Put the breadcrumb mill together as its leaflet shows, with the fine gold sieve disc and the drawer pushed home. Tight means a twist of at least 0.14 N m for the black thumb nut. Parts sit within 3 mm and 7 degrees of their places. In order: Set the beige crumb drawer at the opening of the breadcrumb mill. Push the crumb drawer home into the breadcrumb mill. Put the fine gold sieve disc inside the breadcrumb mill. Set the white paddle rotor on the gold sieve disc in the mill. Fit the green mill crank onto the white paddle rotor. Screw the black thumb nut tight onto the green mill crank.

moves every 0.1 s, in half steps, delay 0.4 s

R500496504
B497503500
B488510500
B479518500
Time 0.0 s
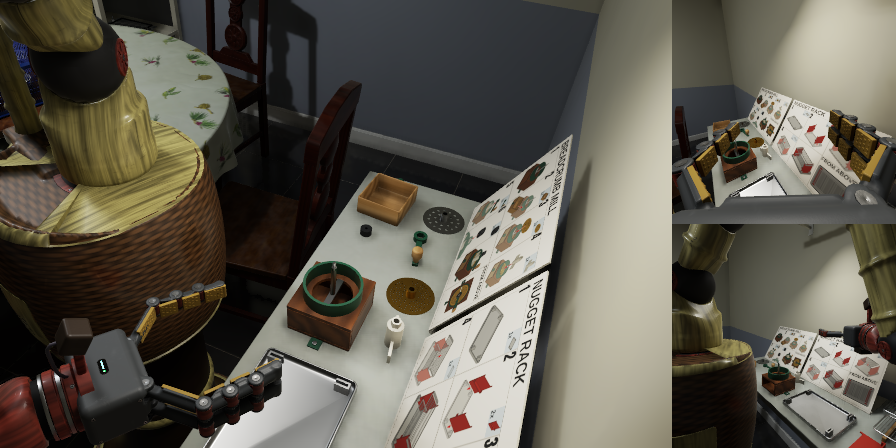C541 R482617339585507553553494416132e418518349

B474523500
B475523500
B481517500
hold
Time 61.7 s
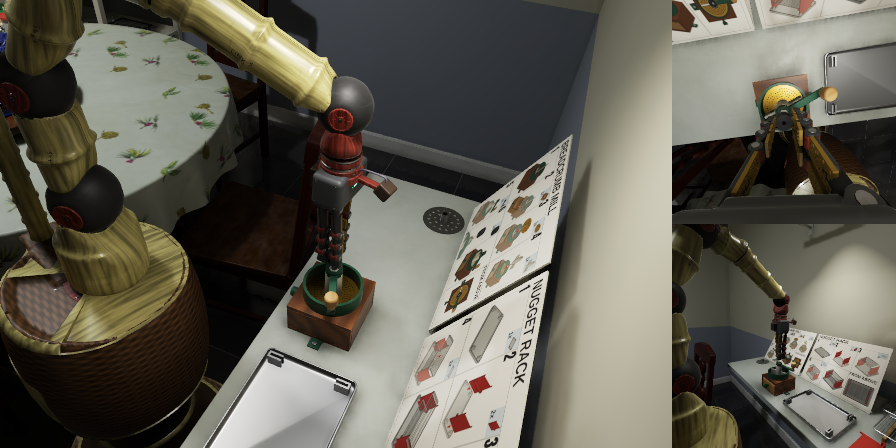C541 R507658414499600500451499413025e414544430

hold
R496500500
hold
hold
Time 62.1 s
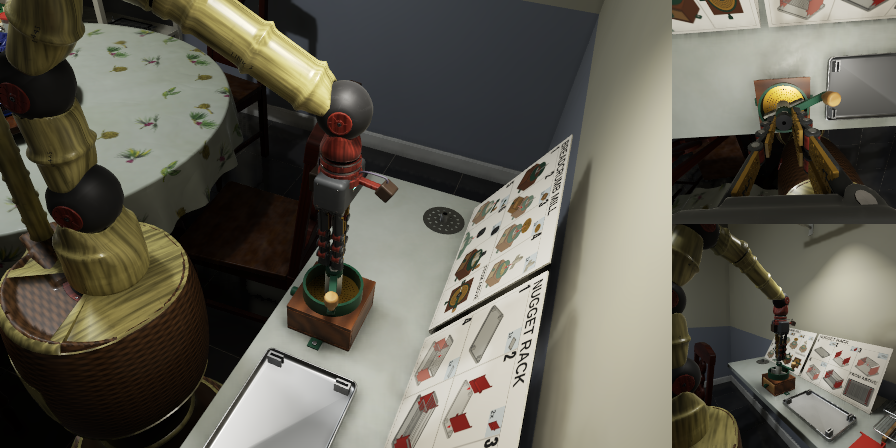C541 R507660414500600500459500409025e415544430

R497502499
R498506501500508500500
R498504501500546500500
R497502499500586500500
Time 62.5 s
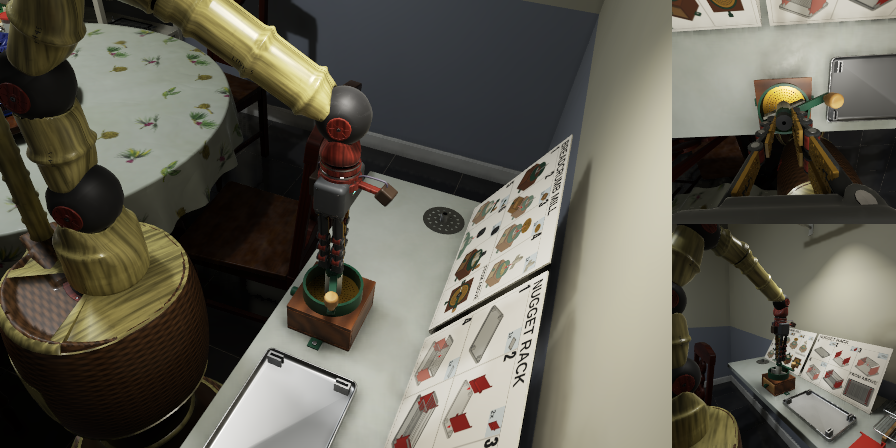C541 R507662414500600500459500409025e415545430

R497502499500606500500
R498502501500610500500
R498502501500612500500
R498502501502612499500
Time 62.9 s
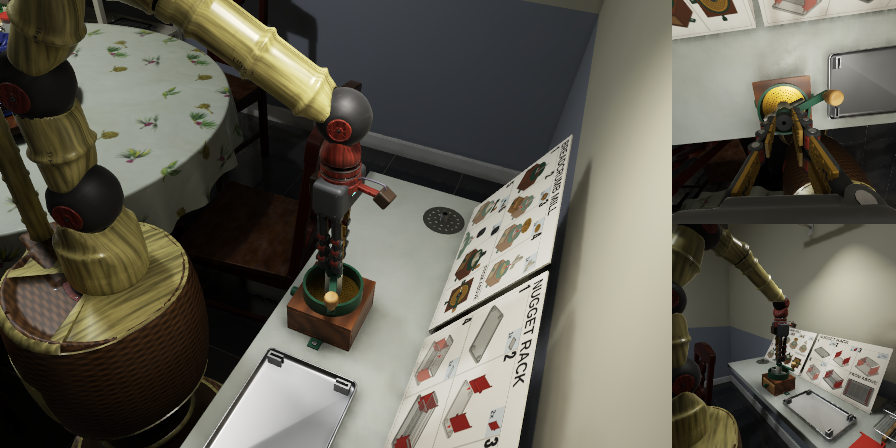C541 R507662414500600500447500415025e416545430

R498502501502612499500
R498502501500610500500
R500502500500610500500
R500502500502612499500
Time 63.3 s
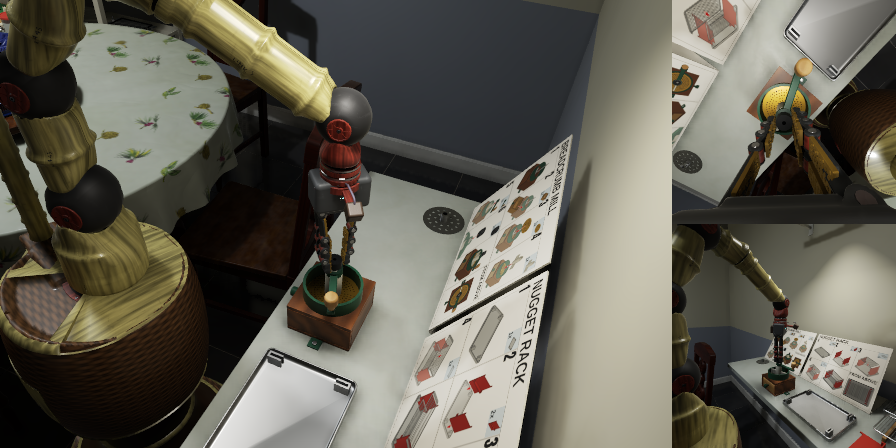C541 R507663414500600500402500480025e416545430

R500502500501612497500
R500502500499612498500
R500502500500610500500
R500502500500610500500
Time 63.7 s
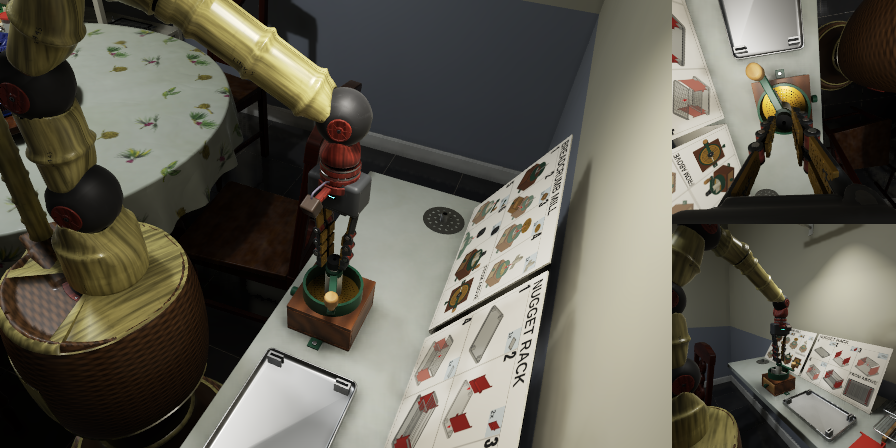C541 R507663414499600500419500558025e416545430

R499502498499612498500
R499502498499612498500
R499502498501610497500
R499502498502610499500
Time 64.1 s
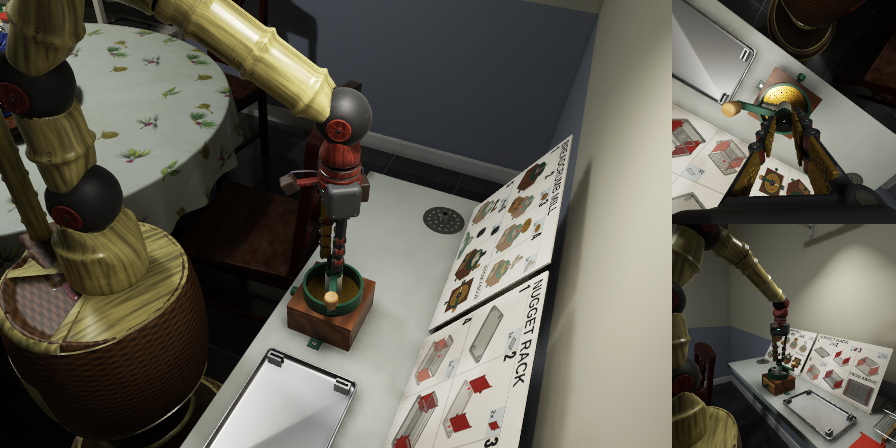C541 R507663415500600500488500599025e416545430

R499502498500612500500
R499502498500612500500
R499502498499612498500
R499500498499610498500
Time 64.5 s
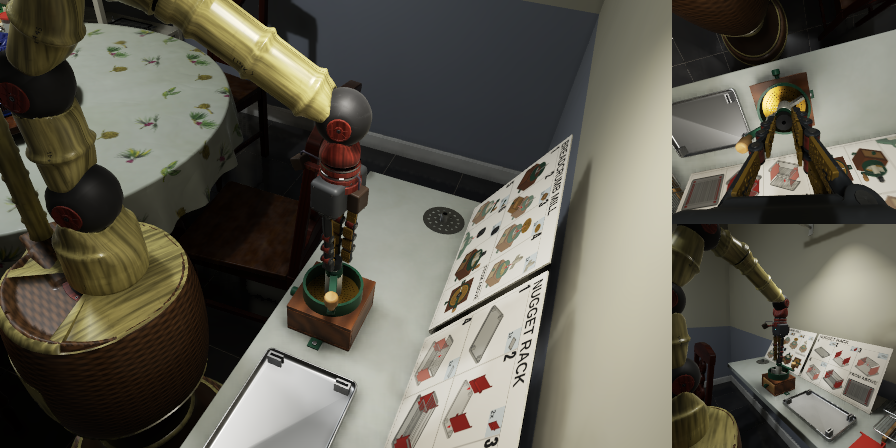C541 R507663415500600500565500576025e416545430

R499500498500610500500
R499500498502612499500
R499502498499612498500
R499502498500612500500
